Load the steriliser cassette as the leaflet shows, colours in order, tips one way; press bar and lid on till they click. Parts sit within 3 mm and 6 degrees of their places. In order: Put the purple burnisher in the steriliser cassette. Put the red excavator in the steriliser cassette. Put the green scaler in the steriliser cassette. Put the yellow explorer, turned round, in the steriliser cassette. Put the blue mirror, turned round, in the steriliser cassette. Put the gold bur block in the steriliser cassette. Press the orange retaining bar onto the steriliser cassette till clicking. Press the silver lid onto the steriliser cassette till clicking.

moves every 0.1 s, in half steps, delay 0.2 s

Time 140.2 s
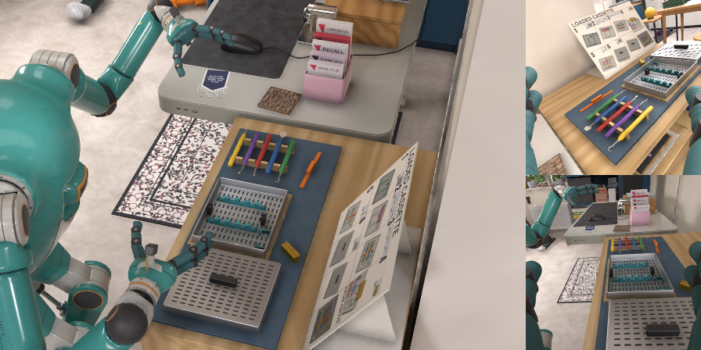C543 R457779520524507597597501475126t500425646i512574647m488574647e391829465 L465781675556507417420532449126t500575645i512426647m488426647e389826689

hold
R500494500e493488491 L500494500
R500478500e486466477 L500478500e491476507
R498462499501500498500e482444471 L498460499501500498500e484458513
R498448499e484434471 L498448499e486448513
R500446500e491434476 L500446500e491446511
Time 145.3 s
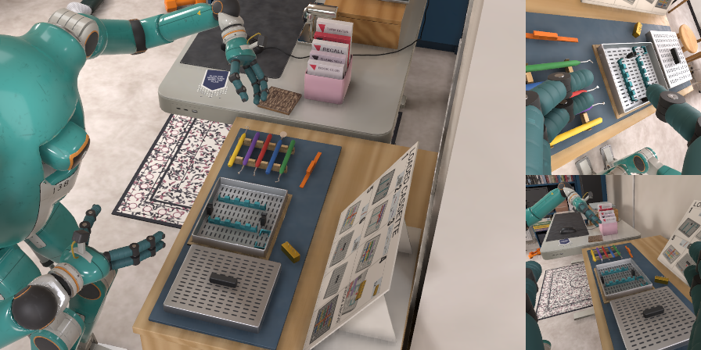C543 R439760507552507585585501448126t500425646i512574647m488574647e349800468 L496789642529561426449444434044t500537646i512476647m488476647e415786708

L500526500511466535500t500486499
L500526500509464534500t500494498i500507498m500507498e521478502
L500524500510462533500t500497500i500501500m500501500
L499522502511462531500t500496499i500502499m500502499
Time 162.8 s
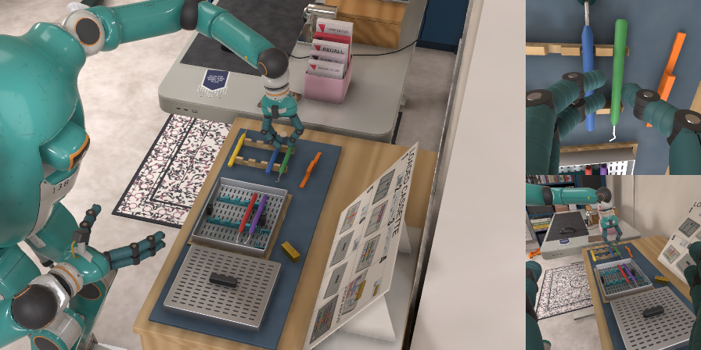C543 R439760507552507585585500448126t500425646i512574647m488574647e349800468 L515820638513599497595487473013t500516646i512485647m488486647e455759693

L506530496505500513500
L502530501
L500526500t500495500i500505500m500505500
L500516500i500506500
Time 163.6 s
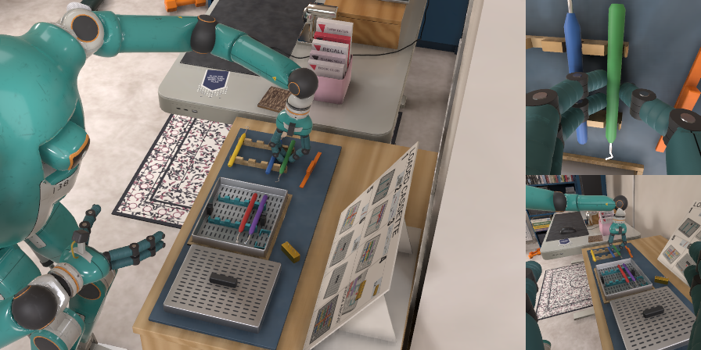C543 R439760507552507585585500448126t500425646i512574647m488574647e349800468 L517829635487599504595514472008t500513646i512488648m488488647e464765676

Lt500489495i500509496m500509496
Lt500489495
hold
hold
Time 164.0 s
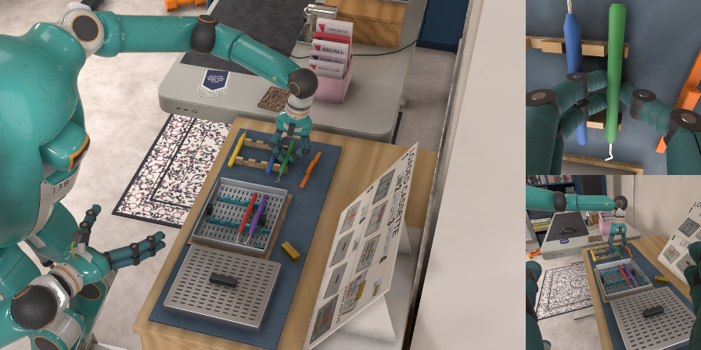C543 R439760507552507585585501448126t500425646i512574647m488574647e349800468 L517829635487599504595514472006t500512645i512489647m488489646e464765676

L500476500
L497452497
L486444477
L470454452
L453472426
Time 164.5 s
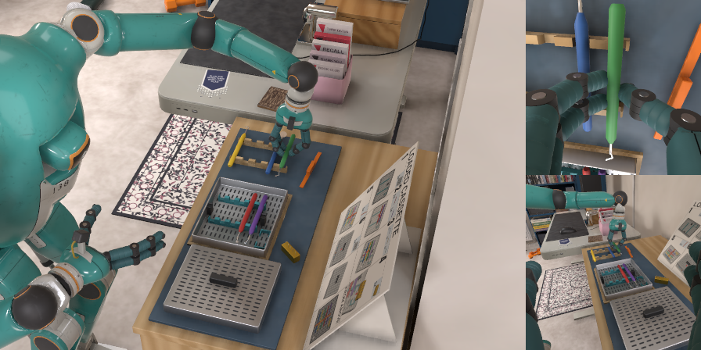C543 R439759507552507585586500448126t500425646i512574647m488574647e349800468 L517823635487599504595514473006t500512645i512489647m488489646e465763677

L442490408
L437498399500500500500
L437498397
L436500396
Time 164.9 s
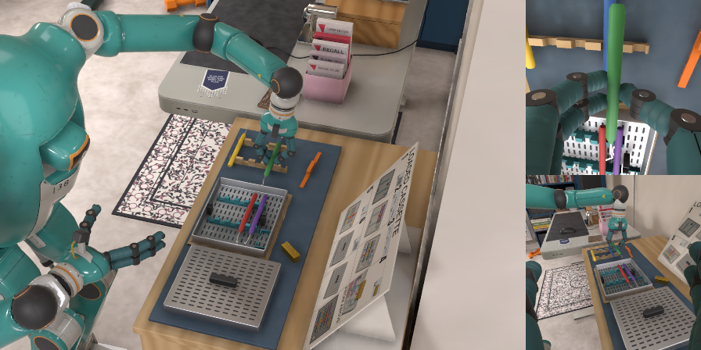C543 R439760507552507585586501448126t500425646i512574647m488574647e349800468 L506818617487599504595513473006t500512645i512489647m488489646e466763674

L436500401e519504445
L442504408e517502444
L451508422
L468520452
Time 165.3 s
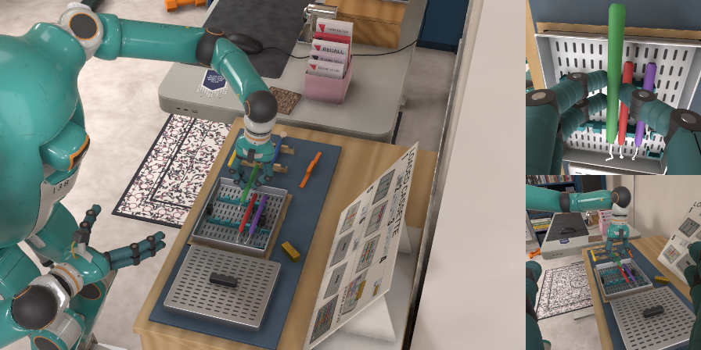C543 R439760507552507585586501448126t500425646i512574647m488574647e349800468 L493818595488599504595513473006t500512645i512489647m488489646e470766663

L487528479
L498522495
hold
hold
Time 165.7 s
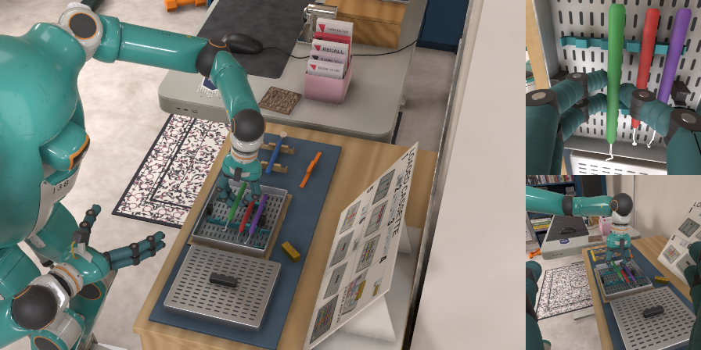C543 R439760507552507585586500448126t500425646i512574647m488574647e349800468 L487822586488599504595513473006t500512645i512489647m488489646e471769655

hold
L502506501500500496500
L502514501
L502516501
L502514501501500498500t500492497i500507498m500506498
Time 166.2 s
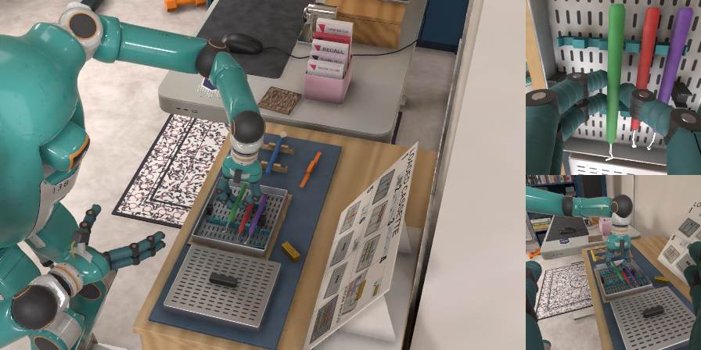C543 R439760507552507585585500448126t500425646i512574647m488574647e349800468 L487823586489599503595512472006t500512645i512489647m488489646e471769655

L500508500t500497499i500502499m500502499
Lt500501500i500499500m500499500
Lt500502500i500498500m500498500
Lt500503500i500497500m500497500
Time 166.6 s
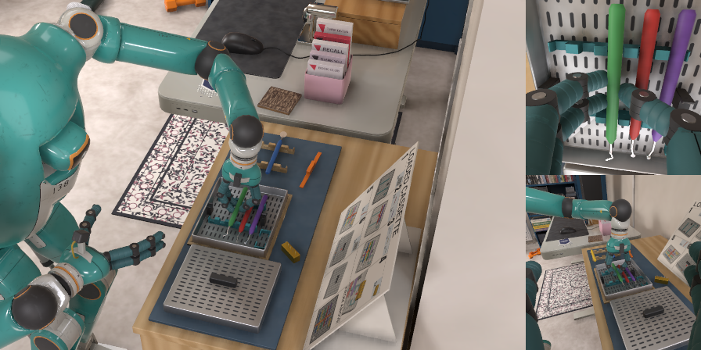C543 R439760507552507585585501448126t500425646i512574647m488574647e349800468 L487826586490599504596510472007t500512646i512488647m488489647e470771655

hold
hold
hold
Lt500502500
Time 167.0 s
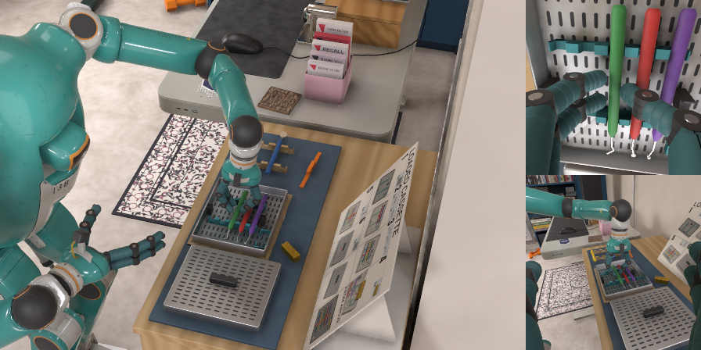C543 R439760507552507585585501448126t500425646i512574647m488574647e349800468 L487826586490599504596510472012t500515646i512486647m488486647e470771655

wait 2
L503480508t500501500
L504464521
L502466562499500497500
L498478601498500495500t500499500
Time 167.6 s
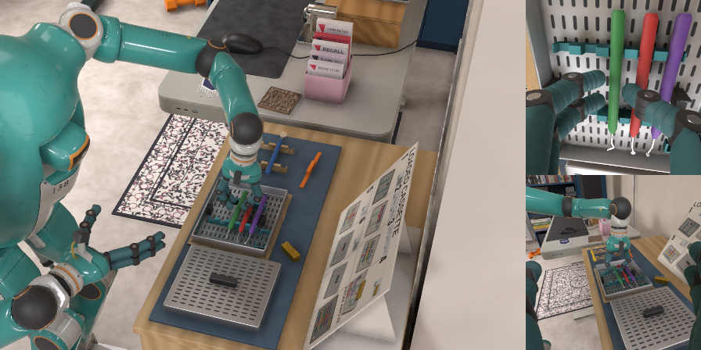C543 R439760507552507585585501448126t500425646i512574647m488574647e349800468 L488823588490599504596510473014t500516645i512485647m488485647e470770656

L497484623498500495500
L498486627498500495500
L495486628498500495500
L496484627499500493500
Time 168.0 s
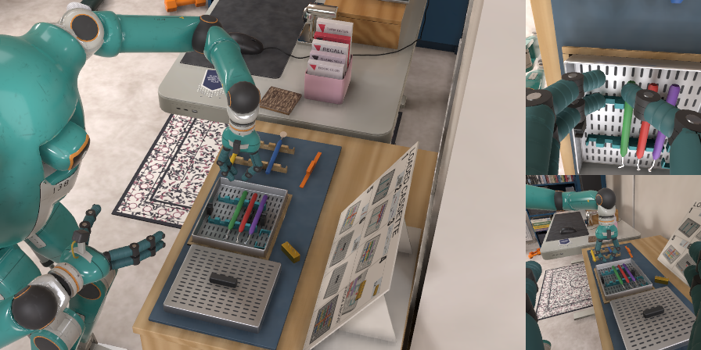C543 R439760507552507585586500448126t500425646i512574647m488574647e349800468 L488818609494600502596506473014t500516645i512485647m488485647e466764675

L496486620498500495500
L499488610498500495500
L498490586
L497492558501500498500
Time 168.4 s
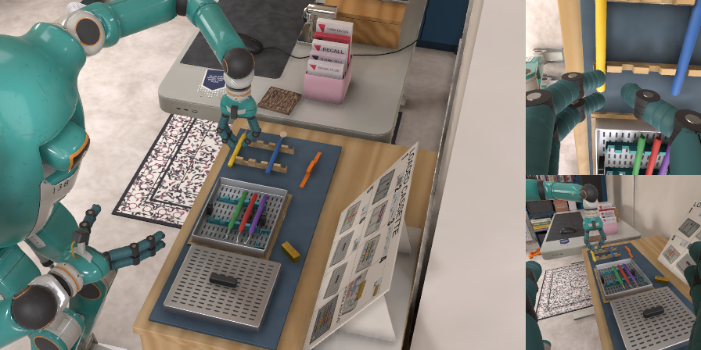C543 R439760507552507585585500448126t500425646i512574647m488574647e349800468 L487815636499600500596501473013t500515645i512485647m488485647e451752698

L499496528
hold
L502500501
hold
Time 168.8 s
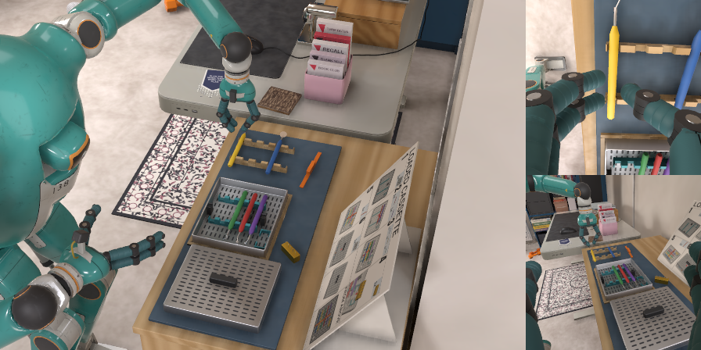C543 R439760507552507585585501448126t500425646i512574647m488574647e349800468 L486814647500600500596500473013t500515645i512485647m488485647e443741706

L501504498501498503500
L499518491503498514500
L499534482506500527500
L499542476510500533500
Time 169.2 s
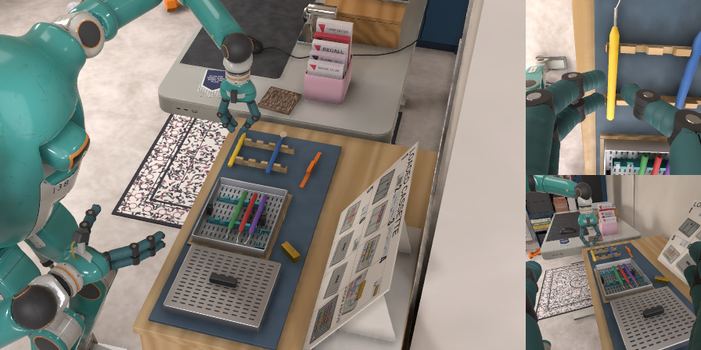C543 R439759507552507585585500448126t500425646i512574647m488574647e349800468 L487814647498600501596502474013t500515645i512485647m488485647e443742706

L499544478510500533500
L500540485507500520500
L499532493503500508500
L498528499501500503500
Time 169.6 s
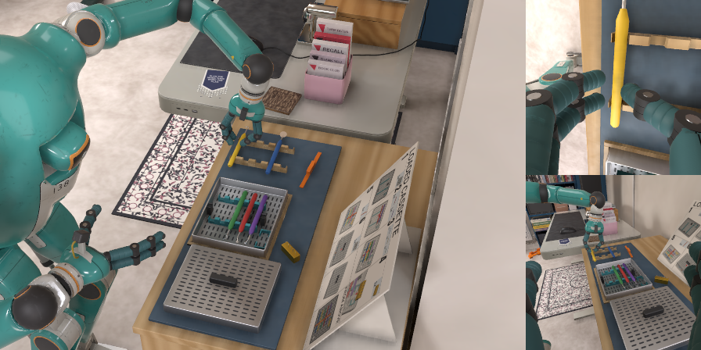C543 R439760507552507585585501448126t500425646i512574647m488574647e349800468 L486824642475597506593525474013t500515645i512485647m488485647e452755697

L500526500
L500516500
hold
L500500500
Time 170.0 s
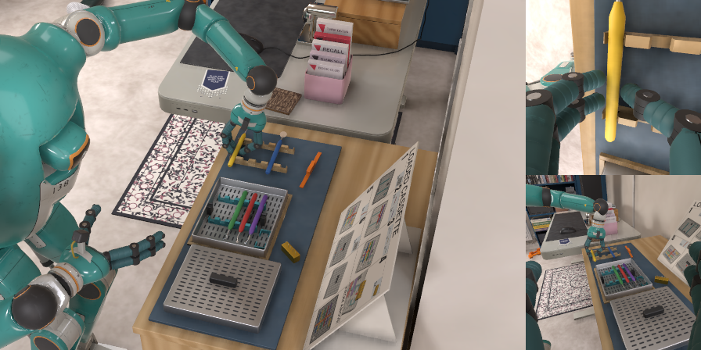C543 R439760507552507585585500448126t500425646i512574647m488574647e349800468 L486829642473596507593528475013t500515645i512485647m488485647e454760694

Lt500496501i500505500m500505500
Li500506500
Lt500495500m500505500
Lt500498499i500502499m500501499
Lt500494497i500505498m500504498
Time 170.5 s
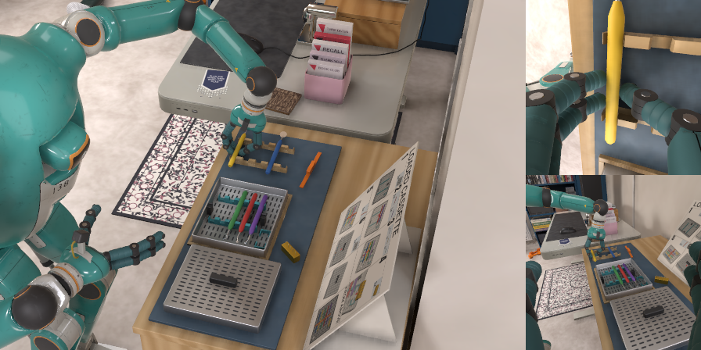C543 R439760507552507585585500448126t500425646i512574647m488574647e349800468 L485830642473596507593528475009t500513646i512487647m488487647e454760694

Lt500490495i500508496m500507496
Lt500488494i500509496m500509496
Lt500489495m500508497
hold
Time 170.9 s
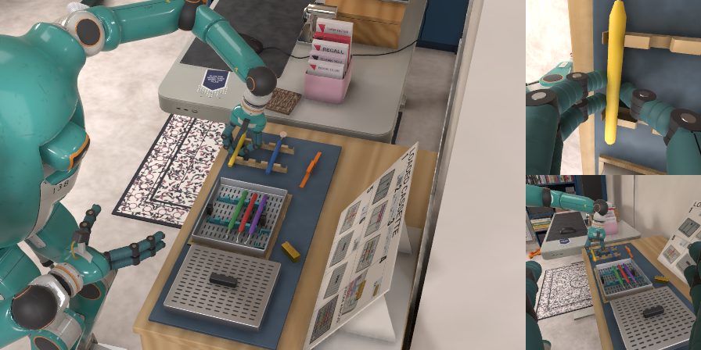C543 R439760507552507585585501448126t500425646i512574647m488574647e349800468 L486829642474596507593527474007t500513646i512488647m488488646e454760694

hold
L500474500m500508497
L501452498500502500500
L499446491496516498500
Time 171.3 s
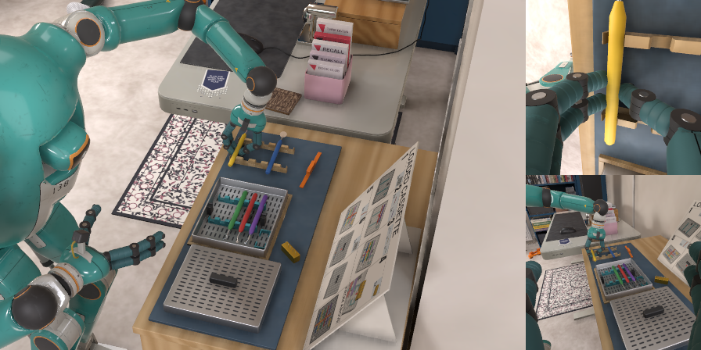C543 R439760507552507585585501448126t500425646i512574647m488574647e349800468 L485829642474596507593527474006t500512645i512489647m488488646e454760694

L497454481493534497500
L496470470487552494500
L497490462485564494500
L496498459485570494500
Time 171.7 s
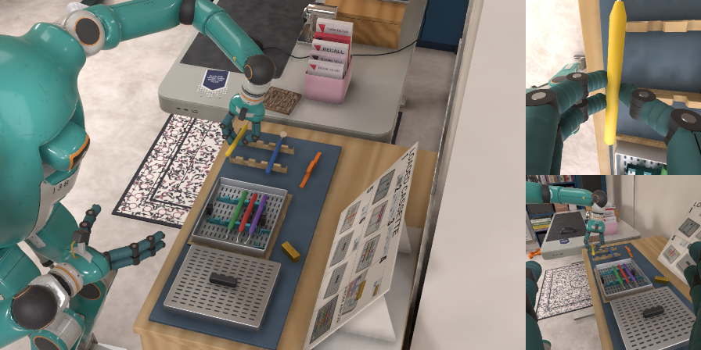C543 R439760507552507585586500448126t500425646i512574647m488574647e349800468 L485819640476597508589525462006t500512645i512489647m488488646e454755694

L496500459486572492500
L496500459486572492500
L494500458486572492500
L496500459488572493500
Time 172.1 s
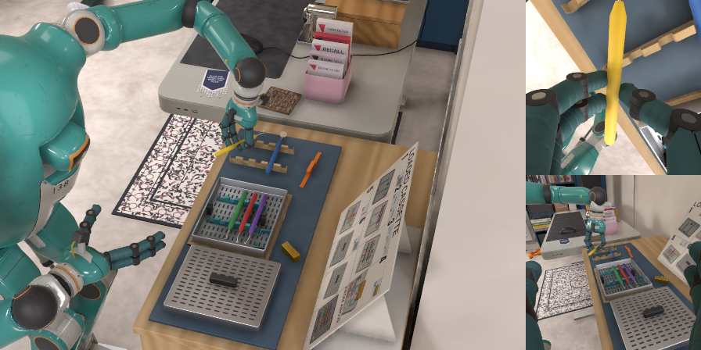C543 R439760507552507585585501448126t500425646i512574647m488574647e349800468 L485818632483598508565517426006t500512645i512489647m488488646e456757692

L496500459491572492500
L496500459491572492500
L496498459493572491500
L496500459496572489500
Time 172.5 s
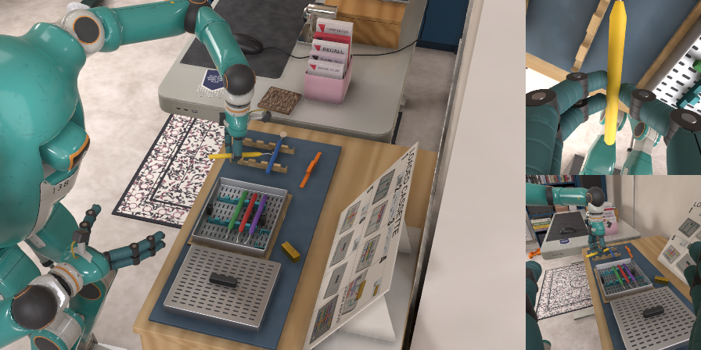C543 R439760507552507585585501448126t500425646i512574647m488574647e349800468 L484818622493600505510505401006t500512645i512489647m488488646e459759688

L496500459496572489500
L496498459498572490500
L496500459500572489500
L494500458501574487500
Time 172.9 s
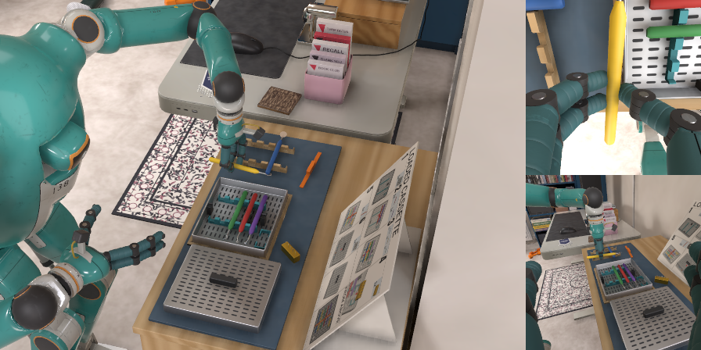C543 R439760507552507585585500448126t500425646i512574647m488574647e349800468 L484818614501600502464503407006t500512645i512489647m488488646e461760684

L496500459503574488500
L496498459503572488500
L496500459506570487500
L496500459506572487500
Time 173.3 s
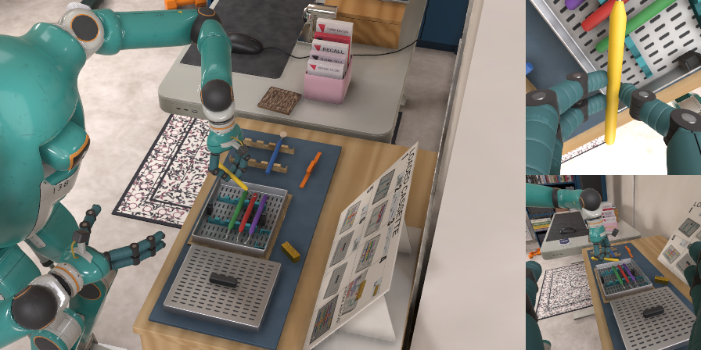C543 R439760507552507585585501448126t500425646i512574647m488574647e349800468 L483818605510599500420508440006t500512645i512489647m488488646e465761678

L496500459507572488500
L496504464507566488500
L496510468506558487500
L498522480503538493500
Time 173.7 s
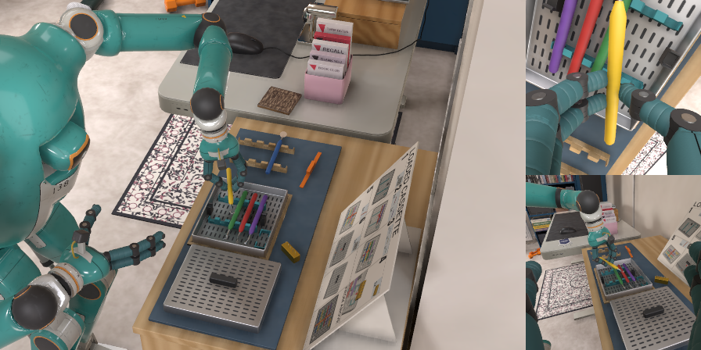C543 R439760507552507585585500448126t500425646i512574647m488574647e349800468 L482818595519598496402519497006t500512645i512489647m488488646e468761672

L499528491502516496500
L499520497
hold
hold
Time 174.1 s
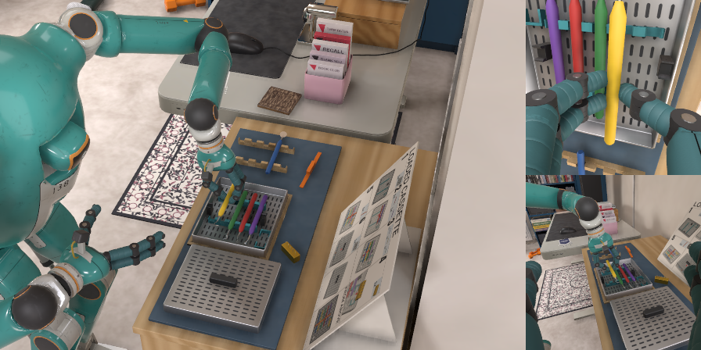C543 R439760507552507585585501448126t500425646i512574647m488574647e349800468 L482822590523597493407524526006t500512645i512489647m488488646e469763669

hold
L500512500502498501500
L499522497504496502500
L499522497504498502500
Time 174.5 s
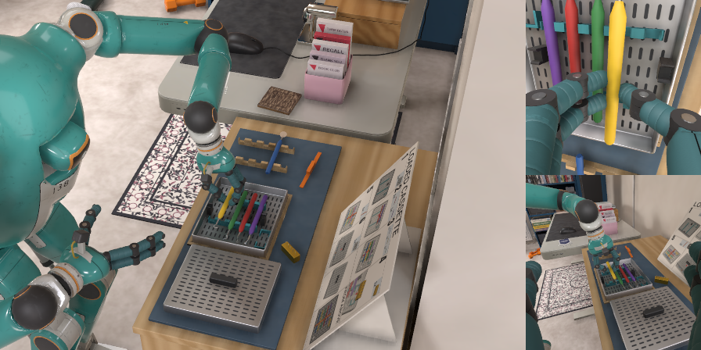C543 R439760507552507585585500448126t500425646i512574647m488574647e349800468 L482823590523597493407524526006t500512645i512489647m488488646e469763669

L500516500t500492497i500507498m500506498
L500510500t500497499i500502499m500502499
L500504500t500501500i500499500m500499500
Lt500502500i500498500m500498500
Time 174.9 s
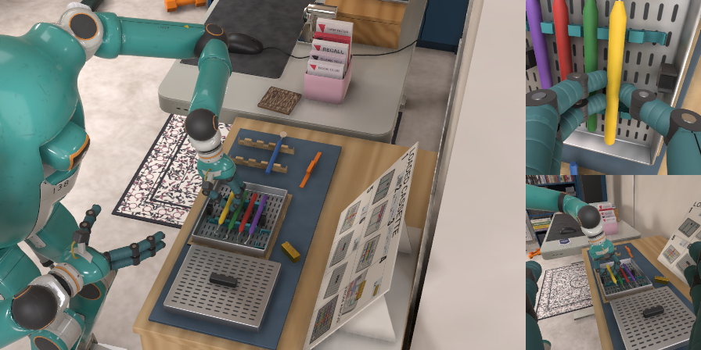C543 R439760507552507585585501448126t500425646i512574647m488574647e349800468 L482827590523597496406523525007t500512645i512489647m488488646e469765667

Lt500503500i500497500m500497500
hold
Lm500499500
hold
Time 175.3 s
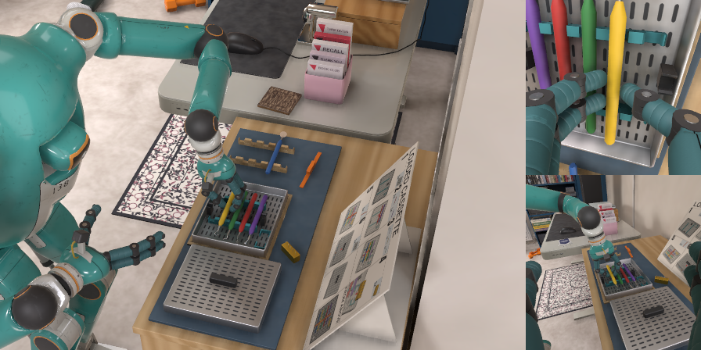C543 R439760507552507585585500448126t500425646i512574647m488574647e349800468 L482827590523597495406523525012t500515646i512486647m488486646e469766667

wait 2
L497480503500498500500t500499500i500501500m500501500
L492462508497492501500
L500464520493470501500i500499500
L512480533487446501500i500499500
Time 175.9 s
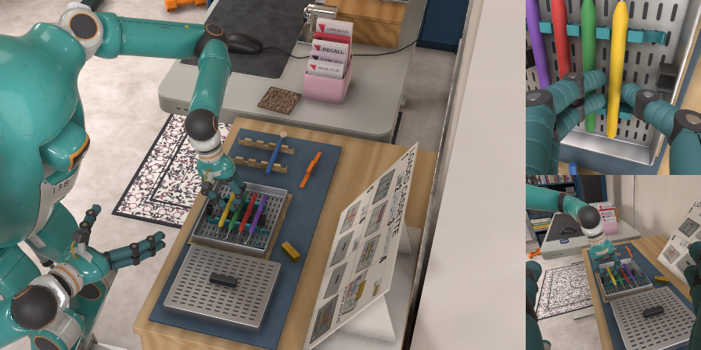C543 R439760507552507585585501448126t500425646i512574647m488574647e349800468 L481826590523597496406523525014t500516646i512485647m488485646e469765667

L518490540484434502500t500501500i500499500
L521494542481430503500m500499500e481492544
L521496542481430503500
L519496543481430503500
